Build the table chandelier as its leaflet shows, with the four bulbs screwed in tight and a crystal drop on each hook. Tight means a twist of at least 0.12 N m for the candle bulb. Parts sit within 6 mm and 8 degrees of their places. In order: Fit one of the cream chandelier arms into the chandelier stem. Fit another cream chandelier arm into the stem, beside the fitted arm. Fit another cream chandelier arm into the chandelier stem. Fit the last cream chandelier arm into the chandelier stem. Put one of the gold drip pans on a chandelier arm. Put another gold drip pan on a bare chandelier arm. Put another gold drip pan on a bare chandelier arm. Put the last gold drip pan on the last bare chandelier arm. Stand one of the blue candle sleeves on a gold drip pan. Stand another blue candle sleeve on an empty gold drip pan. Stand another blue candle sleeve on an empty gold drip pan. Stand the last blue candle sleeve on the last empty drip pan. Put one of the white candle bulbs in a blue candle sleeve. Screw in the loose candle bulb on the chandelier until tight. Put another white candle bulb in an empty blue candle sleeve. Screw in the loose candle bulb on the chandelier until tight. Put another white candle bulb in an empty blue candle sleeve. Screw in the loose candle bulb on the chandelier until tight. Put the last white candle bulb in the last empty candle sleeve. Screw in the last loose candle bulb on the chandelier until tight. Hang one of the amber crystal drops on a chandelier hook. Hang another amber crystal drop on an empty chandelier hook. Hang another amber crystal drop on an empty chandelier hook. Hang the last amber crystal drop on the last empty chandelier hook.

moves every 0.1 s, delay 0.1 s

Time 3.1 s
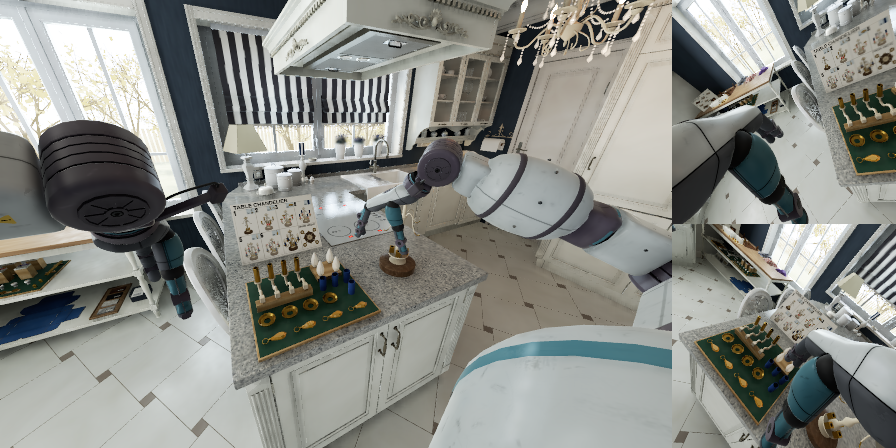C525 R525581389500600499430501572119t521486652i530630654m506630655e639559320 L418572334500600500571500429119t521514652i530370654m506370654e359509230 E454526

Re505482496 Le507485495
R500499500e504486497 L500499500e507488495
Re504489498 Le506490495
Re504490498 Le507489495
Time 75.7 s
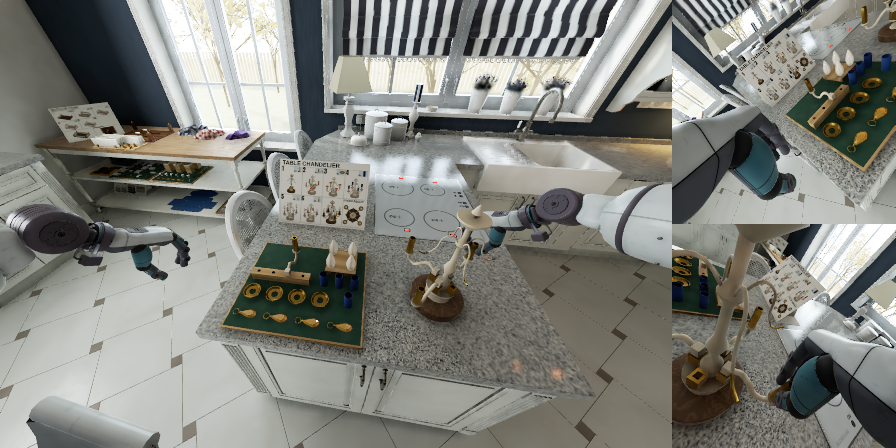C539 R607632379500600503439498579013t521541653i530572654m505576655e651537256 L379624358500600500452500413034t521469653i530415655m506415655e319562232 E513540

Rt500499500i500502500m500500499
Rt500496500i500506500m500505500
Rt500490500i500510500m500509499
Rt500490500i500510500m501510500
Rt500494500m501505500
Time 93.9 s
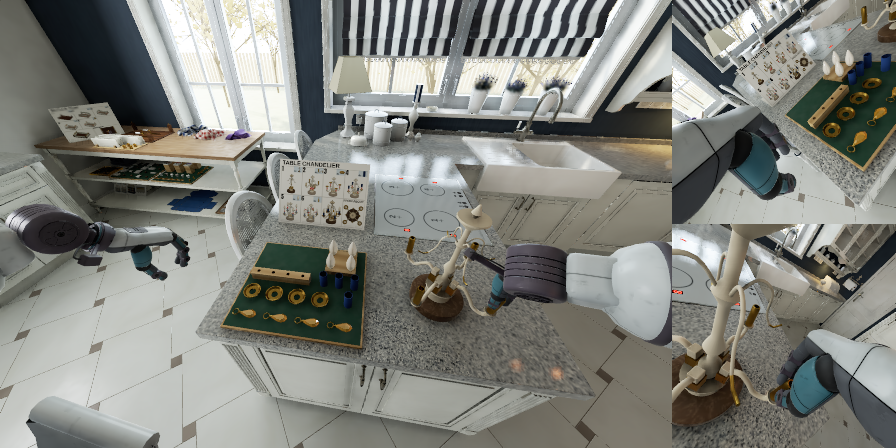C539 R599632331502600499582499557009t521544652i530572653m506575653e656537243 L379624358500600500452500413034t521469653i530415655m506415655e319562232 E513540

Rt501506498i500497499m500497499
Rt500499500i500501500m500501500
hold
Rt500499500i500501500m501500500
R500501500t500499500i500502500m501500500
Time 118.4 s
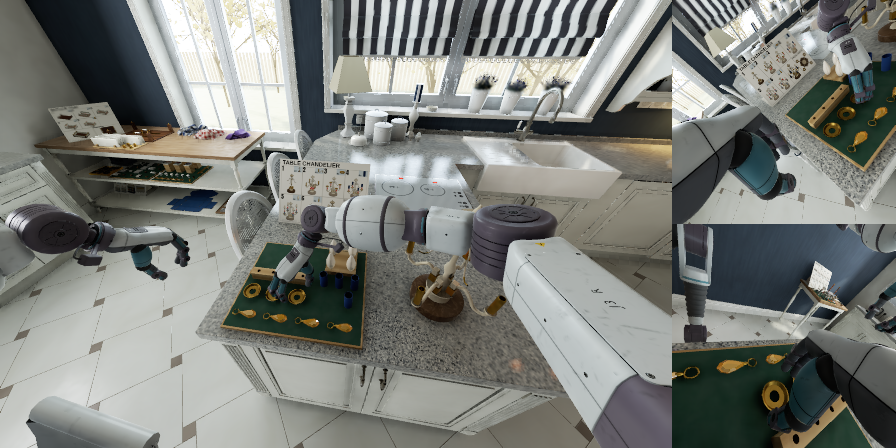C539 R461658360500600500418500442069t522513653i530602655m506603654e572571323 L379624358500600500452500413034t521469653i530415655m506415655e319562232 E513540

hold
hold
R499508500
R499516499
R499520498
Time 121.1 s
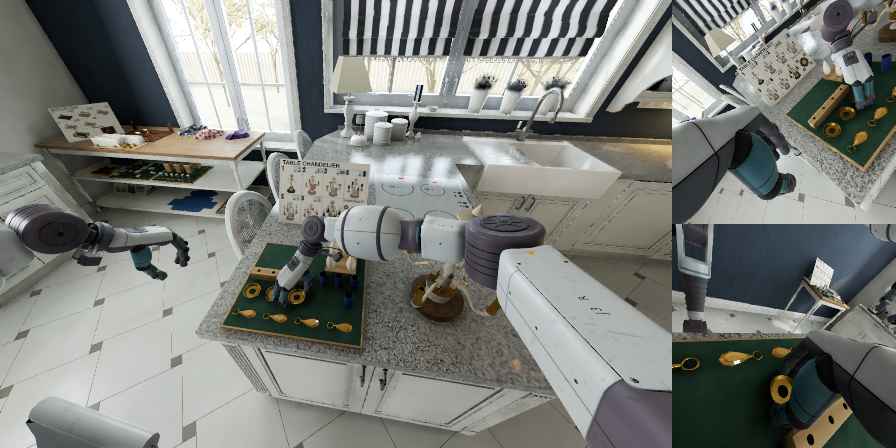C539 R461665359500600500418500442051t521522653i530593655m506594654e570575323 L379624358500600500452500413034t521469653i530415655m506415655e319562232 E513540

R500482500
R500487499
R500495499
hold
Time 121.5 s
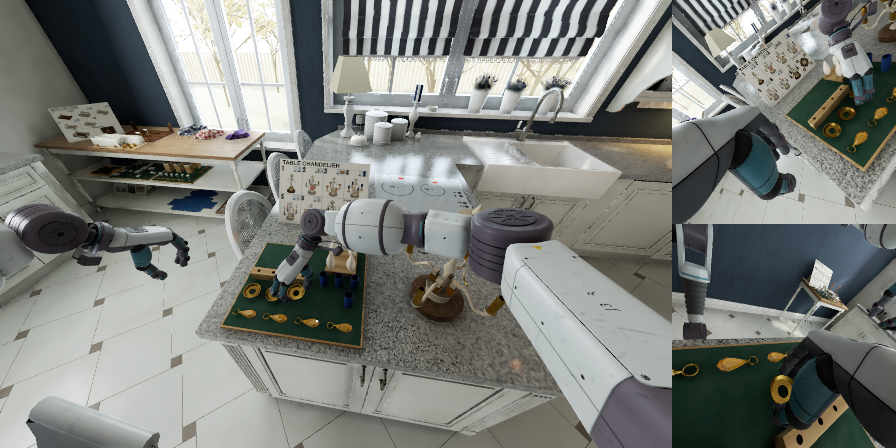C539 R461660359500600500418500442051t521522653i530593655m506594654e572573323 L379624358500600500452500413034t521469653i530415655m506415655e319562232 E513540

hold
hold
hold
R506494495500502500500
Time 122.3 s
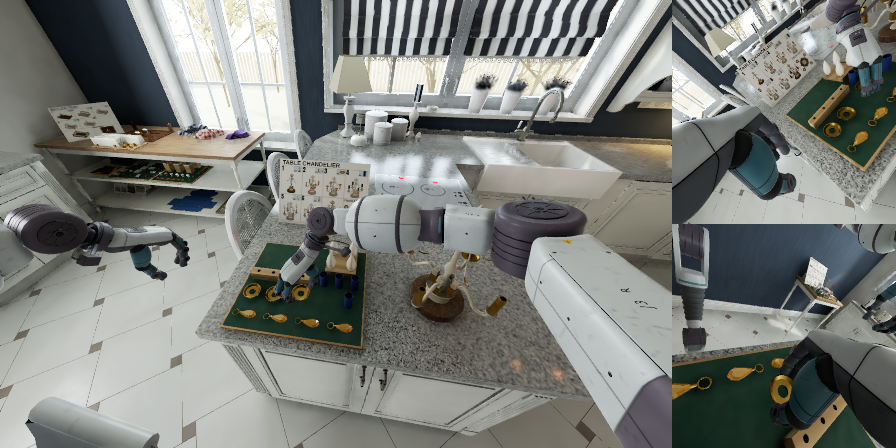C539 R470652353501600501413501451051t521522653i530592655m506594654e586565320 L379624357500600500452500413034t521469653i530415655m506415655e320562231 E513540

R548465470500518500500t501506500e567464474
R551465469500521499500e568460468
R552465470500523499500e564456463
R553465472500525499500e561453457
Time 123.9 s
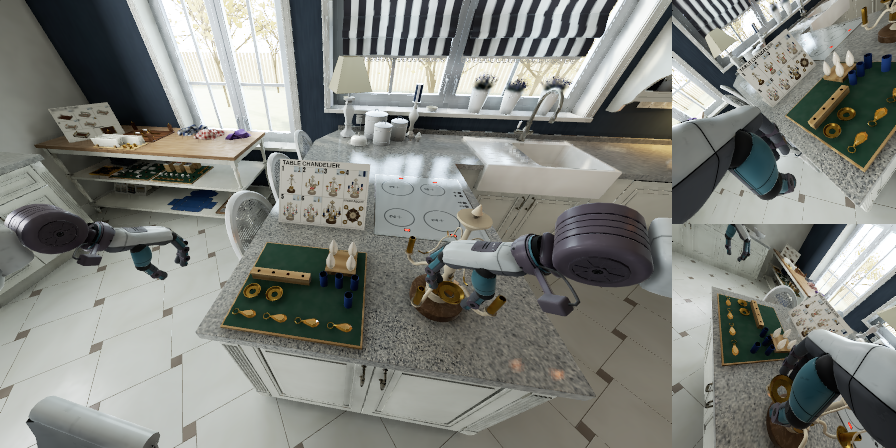C539 R563607323502600502445499583051t522522653i530592655m506593654e660533222 L379624358500600500452500413034t521469653i530415655m506415655e320562232 E513540

R569504512499525501500e505518454
R568513516499523501500e502515467
R565518518499521500500
R558524518499517499500
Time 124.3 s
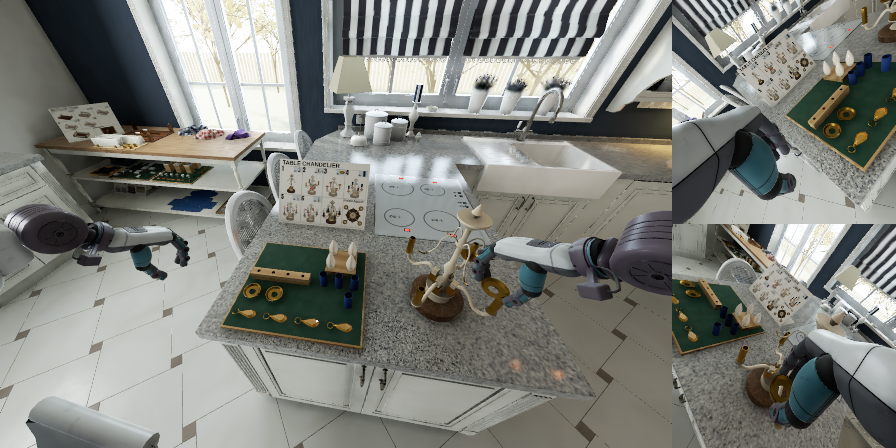C539 R593611327499600500477500597051t522522653i530592655m506593654e660539206 L379623357500600500452500413034t521469653i530415655m506415655e319562231 E513540

R548523517499514499500
R536523514500510499500
R525519511500507499500
R513512506
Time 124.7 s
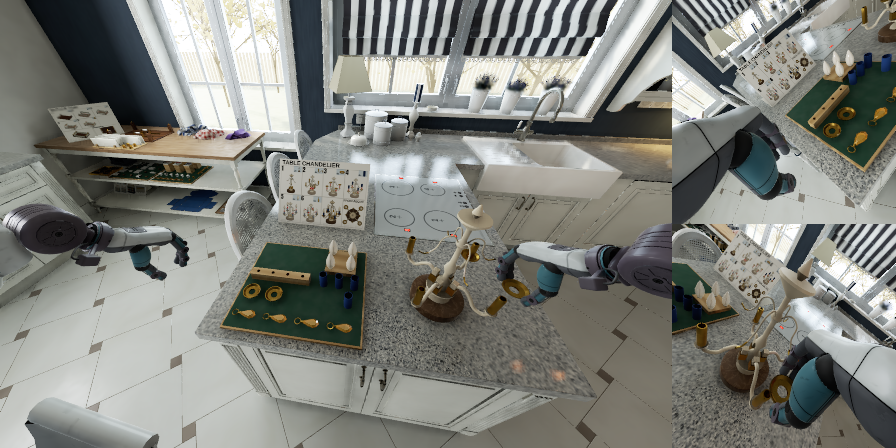C539 R605619332499600500490500599051t522522653i530592655m506593654e660542204 L379623357500600500452500413034t521469653i530415655m506415655e319562231 E513540

R505505503
hold
hold
hold
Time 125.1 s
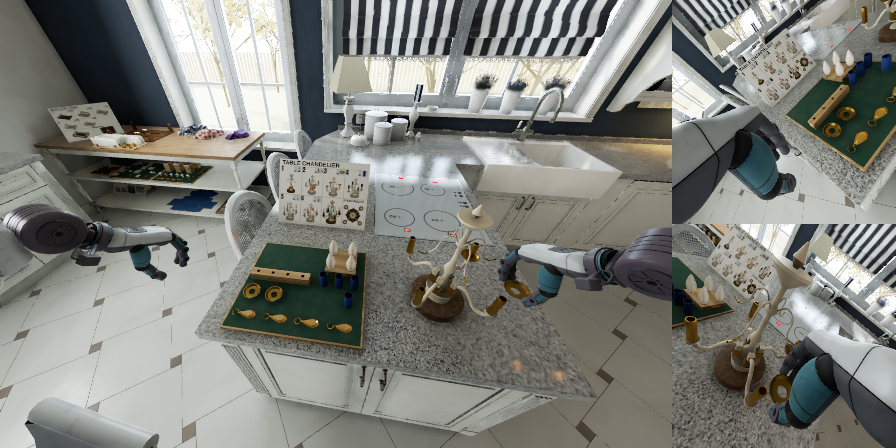C539 R607620332500600500491500600051t522522653i530592655m506593654e661542205 L379623357500600500452500413034t521469653i530415655m506415655e320562231 E513540

R494502498501500500500
R488504496
R485505494502500500500
R486504494
R489505495
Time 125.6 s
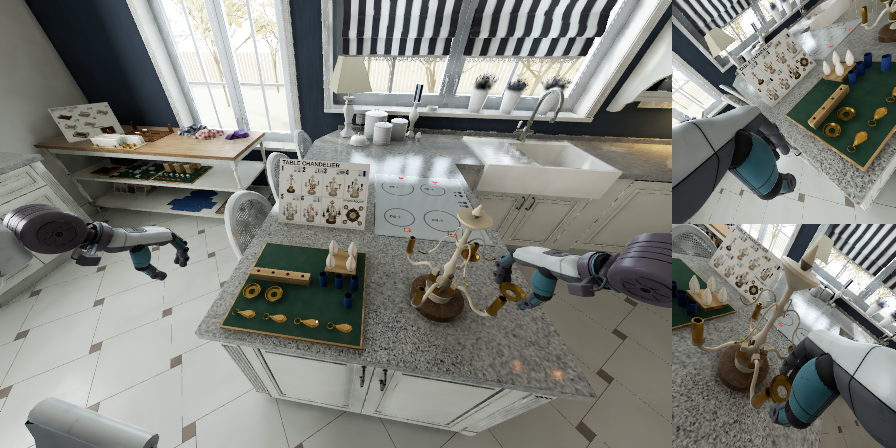C539 R602621331500600502491498600051t522522653i530592655m506593654e661542205 L379623357500600500452500413034t521469653i530415655m506415655e319562231 E513540

R492506497
R496508499
R499508500
R500507500
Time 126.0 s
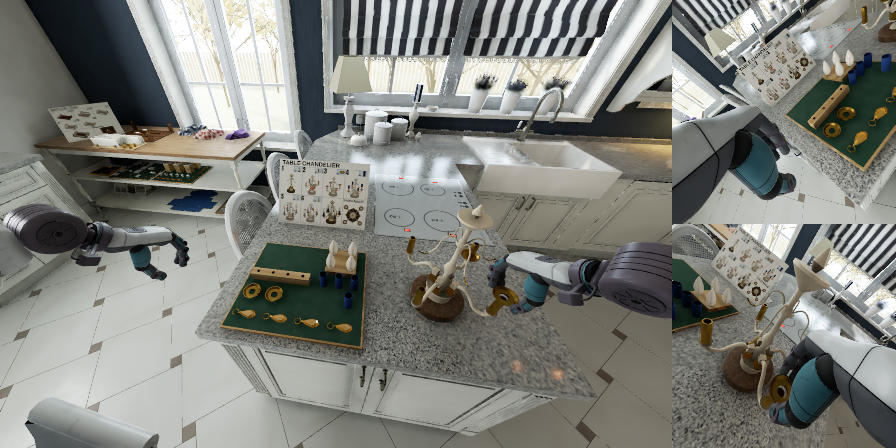C539 R599624330500600502491498600051t522522653i530592655m506593654e661543206 L379623357500600500452500413034t521469653i530415655m506415655e319562231 E513540

R500506500
R500504500501500500500
hold
hold
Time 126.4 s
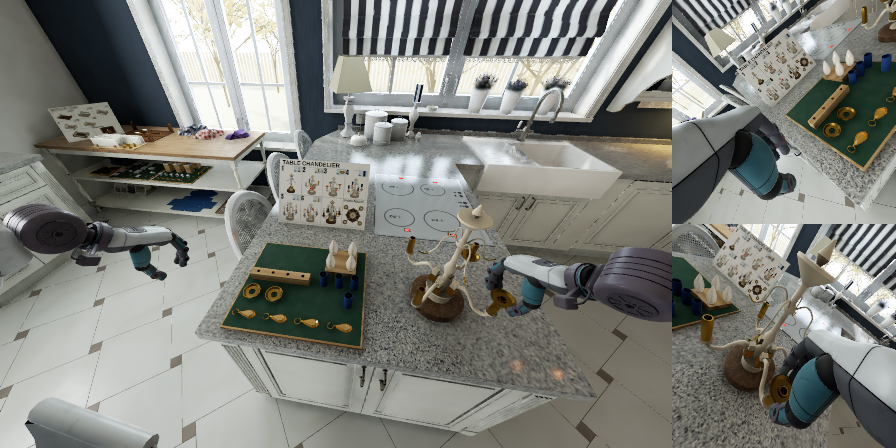C539 R599626330500600503491497600051t522522653i530592655m506593654e661543206 L379623357500600500452500413034t521469653i530415655m506415655e319562231 E513540

hold
R500510500
R500521500e499499509
R500528501e500501510
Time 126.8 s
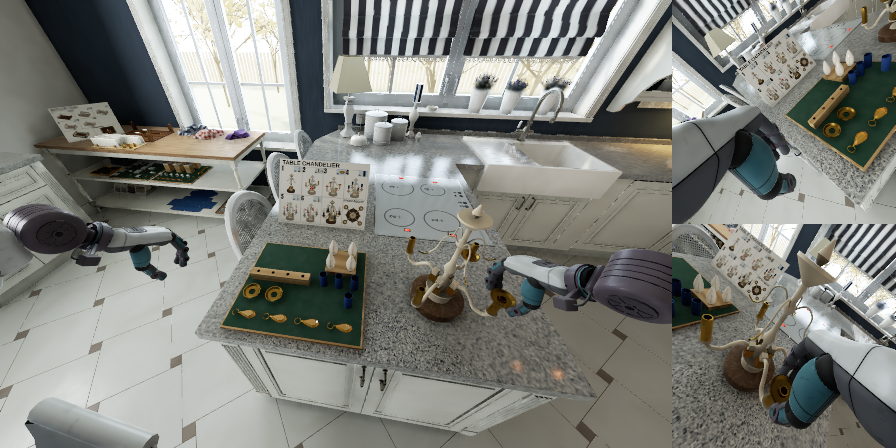C539 R599629330500600503491497600051t522522653i530592655m506593654e661543208 L379623357500600500452500413034t521469653i530415655m506415655e320562231 E513540

R500525502e500504509
R500522500e500507506
R500515500e500506503
R500507500e500504501
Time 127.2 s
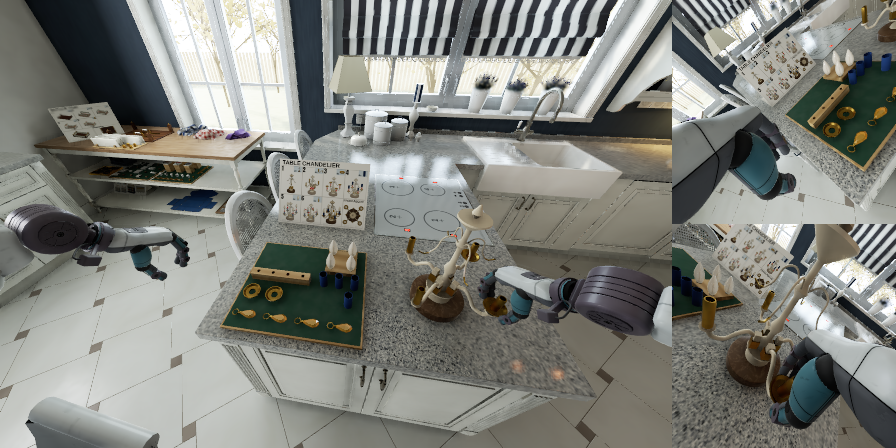C539 R599638330500600503491497600051t522521653i530592655m506593654e661545211 L379623357500600500452500413034t521469653i530415655m506415655e319562231 E513540

hold
R500501500
hold
hold
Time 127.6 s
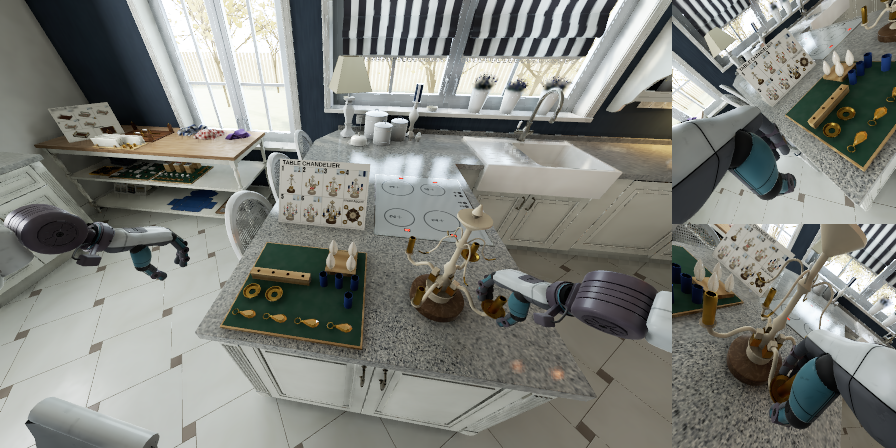C539 R599640330500600503491497600051t522521653i530592655m506593654e661546211 L379623357500600500452500413034t521469653i530415655m506415655e320562231 E513540

Rt500503500i499498500m500499500
Rt499500500i500500501m500499500
Rt500499500i500501500m500501500
Rm500501500
Rt500499500i500501499m500502500
Rt500499500i500502500m500502500
Rt500495500i500506500m500505500
Rt500493500i500509500m500507500
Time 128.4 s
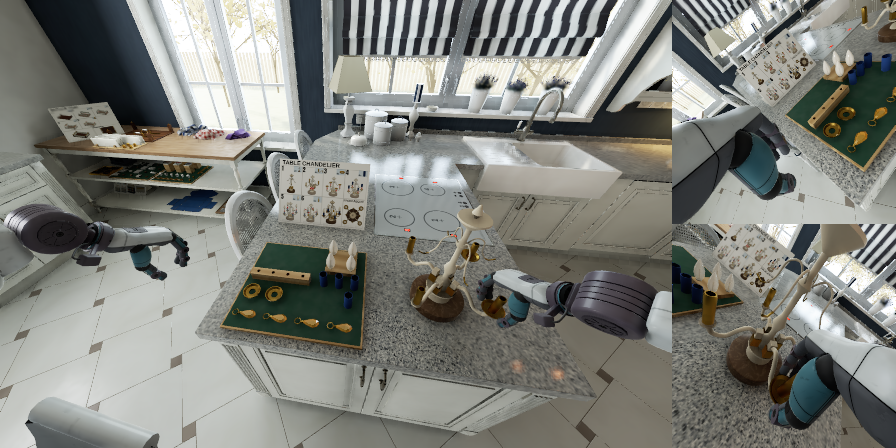C539 R599640330500600503491497600056t522519653i530595655m506596655e661546211 L379623357500600500452500413034t521469653i530415655m506415655e319562231 E513540

Ri500507500
Rt500497500
hold
hold
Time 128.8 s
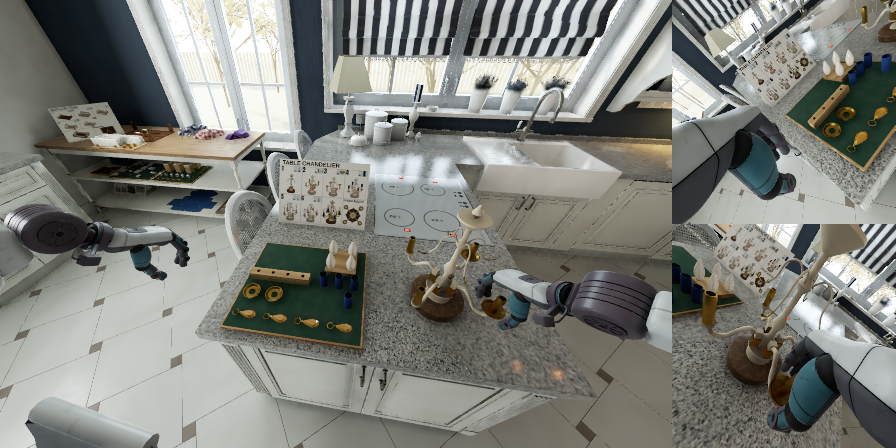C539 R599640330500600503491497600069t522513653i530603655m506602655e661546211 L379623357500600500452500413034t521469653i530415655m506415655e319562231 E513540

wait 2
R501491500 L510506501500506500500t500503500i500497500m500497500
R503483500 L522513502500513500500t500507500i500493500m500493500
R511480499 L533519504500523499500t500510500i500490500m500490500
R521483497 L539522505501530498500t500511500i500489500m500489500
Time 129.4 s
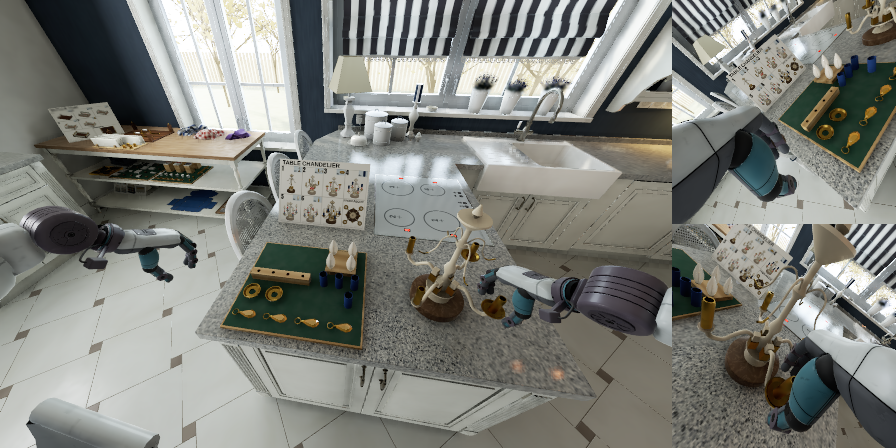C539 R602634330500600503491497600069t522513653i530603655m506602655e661545208 L388629358500600500433500426050t521477654i530407655m506407655e319559238 E513540

R534481492 L543522505502537498500t500511500i500489500m500489500
R543479486 L543522504502541498500
R547478473 L542521504502544498500
R545478463499499500500 L541520504502544498500
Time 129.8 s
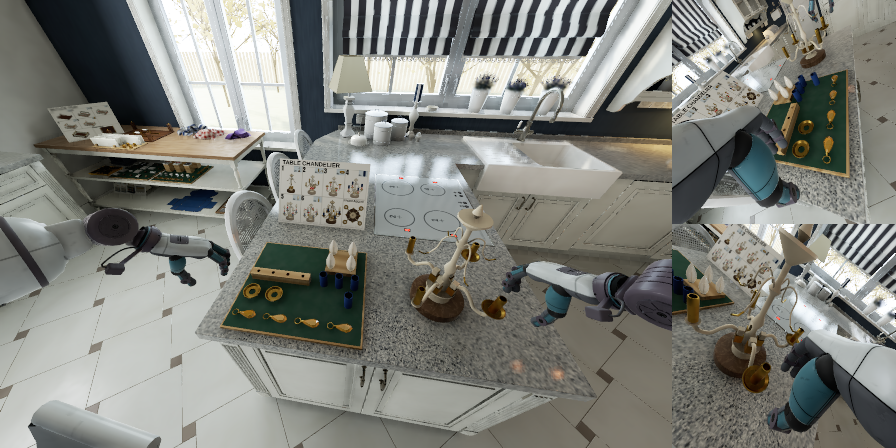C539 R619625322500600503490497599069t522513653i530603655m506602655e659547191 L405638359503600503403504474068t521486654i530398655m506398655e321552260 E513540

R542480454499492500500 L540519504501542500500
R538481451499485499500e483517439 L539519504500540501500
R535482451498480499500e482519446 L540520505499541502500
R533483454497479500500 L543521506499542503500e543485584
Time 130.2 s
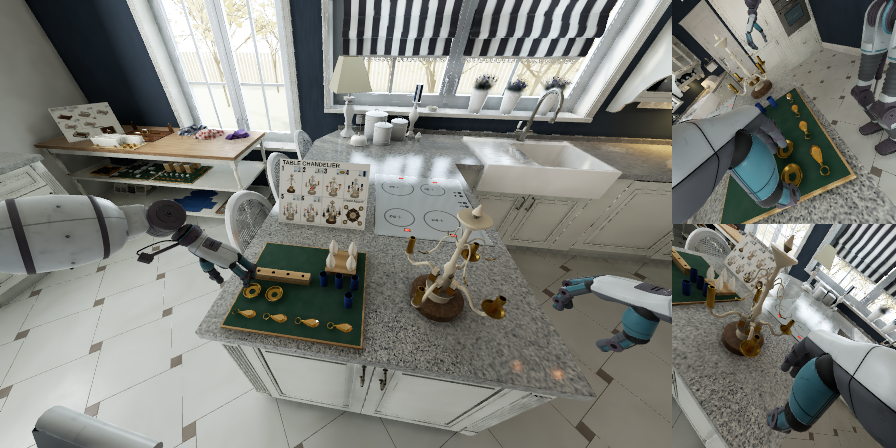C539 R632618305501600503474498596069t522513653i530603655m506602655e652554166 L419645361503600502403502524068t521486654i530398655m506398655e331544290 E513540

R528487463497483501500 L544522506498540503500e546497577
R522488473498488501500 L543521506499535502500e544511563
R512495484 L536523503499527501500e536518546
R504497493 L527518503500518500500
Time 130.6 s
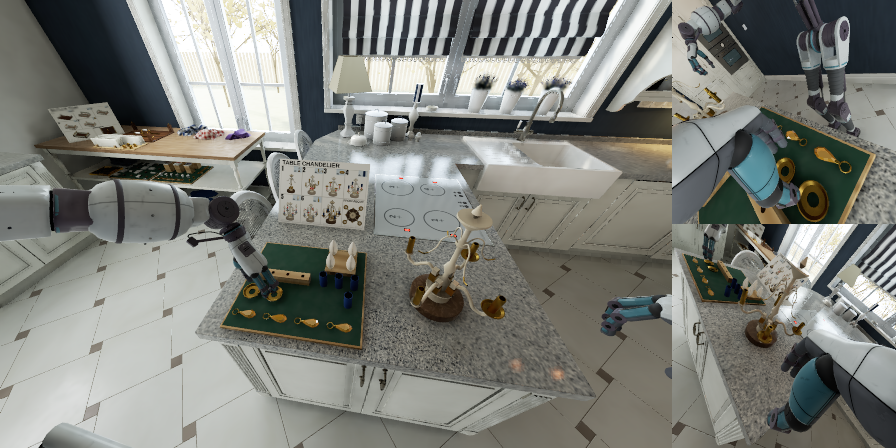C539 R640614292499600501457499590069t522513653i530603655m506602655e647557157 L435654362500600500426500567068t521486654i530398655m506397655e348547316 E513540

L515509502500509500500
hold
L501500500
L500500500500500500500
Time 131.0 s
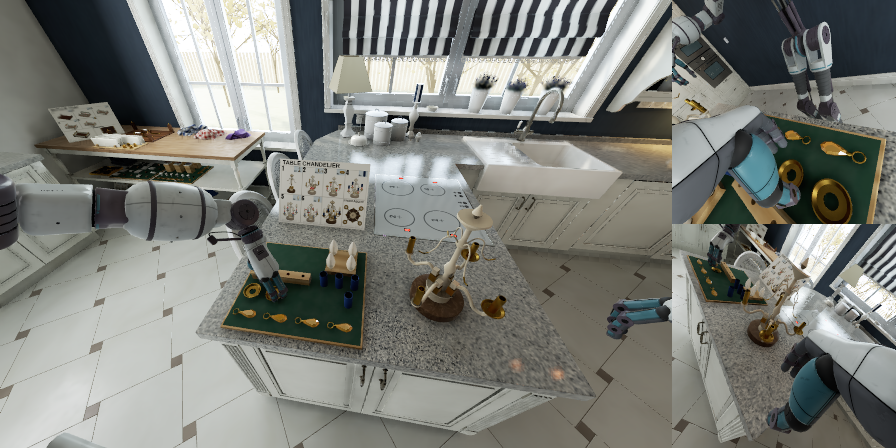C539 R641614292500600500457500590069t522513654i530603655m506602655e648557157 L440657363500600500432500573068t521486654i530398655m506397655e353548321 E513540

hold
hold
hold
hold
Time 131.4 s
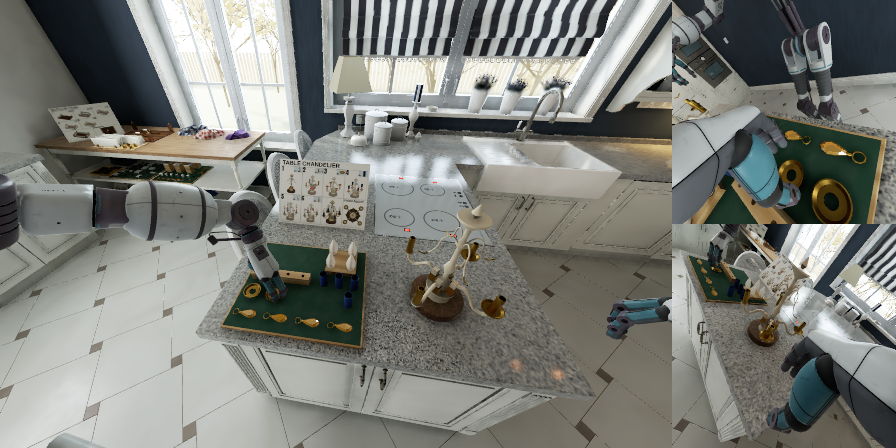C539 R641614292500600500457500590069t522513654i530603655m506602655e648557157 L440657363500600500432500573068t521486654i530398655m506397655e353548321 E513540

hold
L502507502
L504515504
R500500500500499500500 L504521504
L502519503
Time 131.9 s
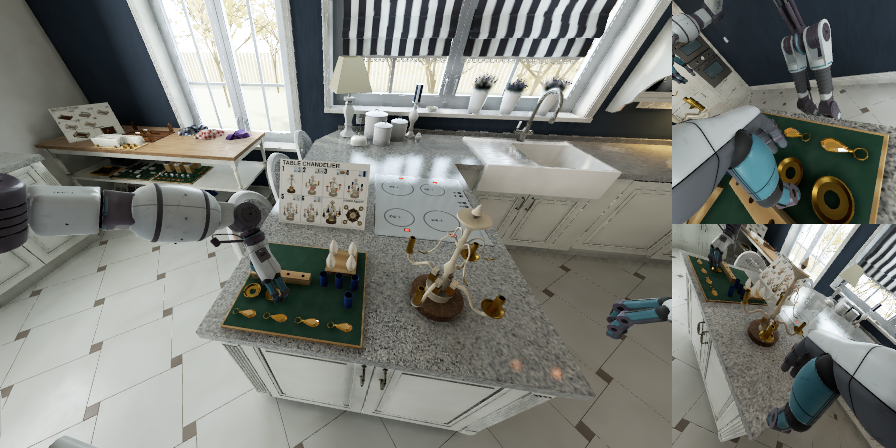C539 R641614292500600500456500590069t522513654i530603655m506602655e648557158 L441662364500600500432500573068t521486654i530398655m506397655e356551323 E513540

L501515500
R500500500 L500510499
L499505499e502499502
hold
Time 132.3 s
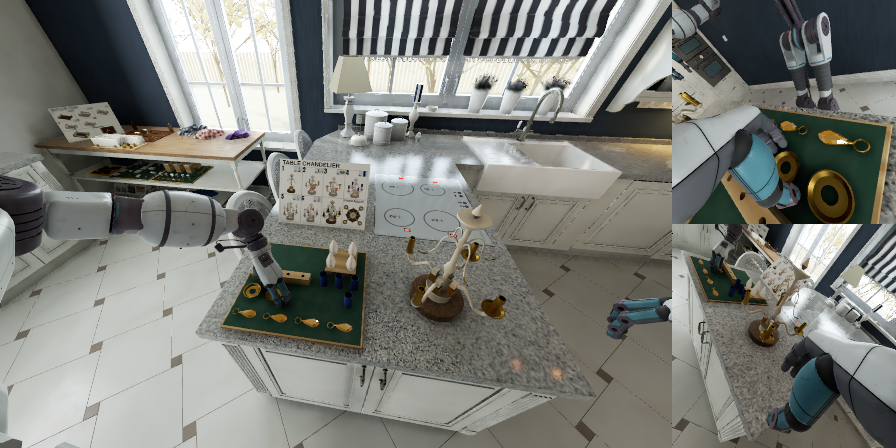C539 R641614292500600500456500590069t522513654i530603655m506602655e648557158 L441666364500600500432500573068t521486653i530398655m506397655e357553324 E513540

L500501501t501501500
hold
hold
Lt500495500i500504500m500504500
Lt500492500i500507500m500507500
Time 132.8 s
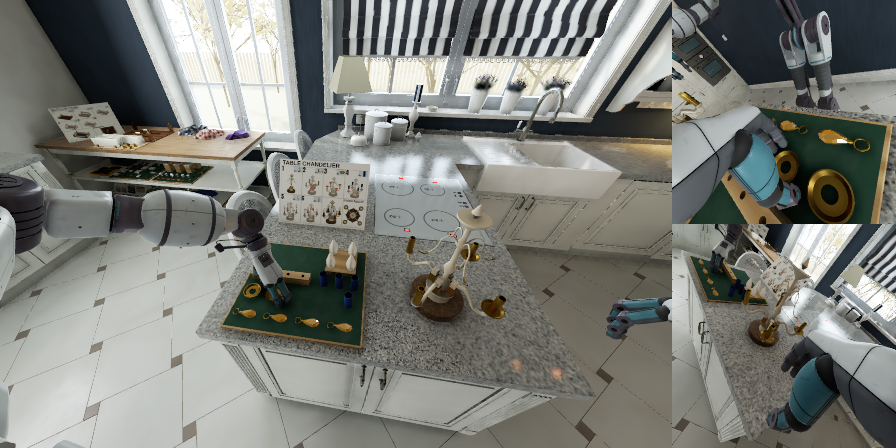C539 R641614292500600500456500590069t522513654i530603655m506602655e648557158 L441666364500600500432500573068t521486653i530398655m506397655e357552325 E513540

L500500500t500488500i500510500m500510500
Lt500489500i500511500m500511500
Lt500490500i500511500m500511500
Lt500499499i500501499m500499499
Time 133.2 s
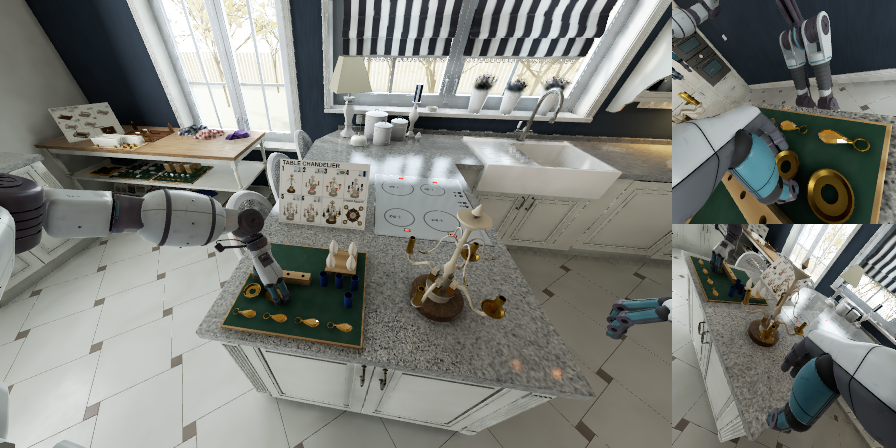C539 R641614292500600500456500590069t522513654i530603655m506602655e648557158 L441666364500600500432500573051t521479654i530408655m506409655e357552325 E513540

Lt500495499i499502499m500498499
Lt500493498
Lt501491499i500505500m500502500
Lt501493499m500503499
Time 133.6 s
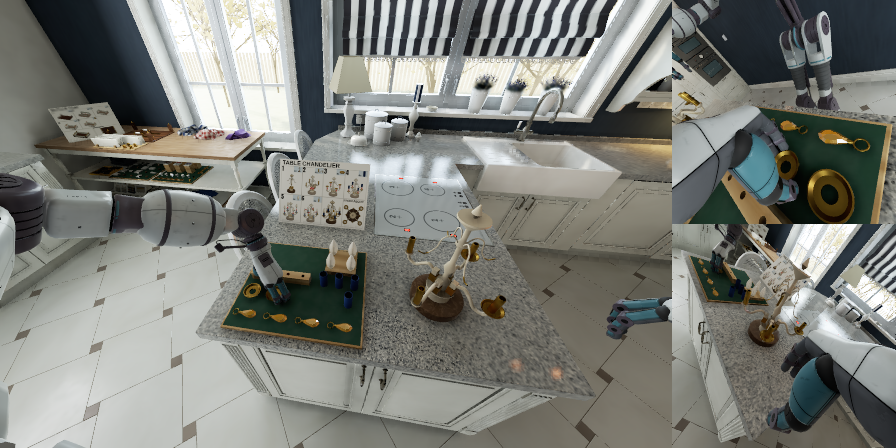C539 R641614292500600500456500590069t522513654i530603655m506602655e648557158 L441666364500600500432500573052t521478653i530406655m506406654e357552324 E513540

hold
hold
L500496500m500502500
L500492500
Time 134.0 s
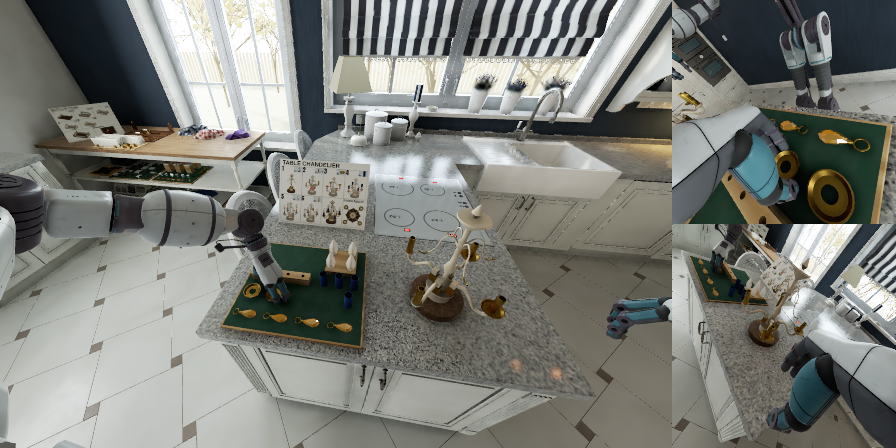C539 R641614292500600500456500590069t522513654i530603655m506602655e648557158 L441666364500600500432500573051t521478653i530407655m506407654e357552324 E513540

L500485500
L500482500
L500486500
hold
